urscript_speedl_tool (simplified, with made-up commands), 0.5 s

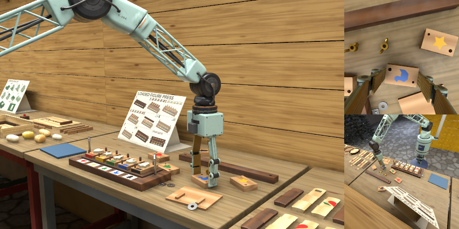R 115 437 1172, 0 100 0, 48 0 -88, 91. Base. Camera 1306, 0 17 98, 100 1 0

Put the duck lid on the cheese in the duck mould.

speedl(in_tool([-0.019, -0.023, -0.137, 0.00, 0.00, 0.13]), a=5)
rq_move(135)
set_base([0.000, 0.000, 0.000])
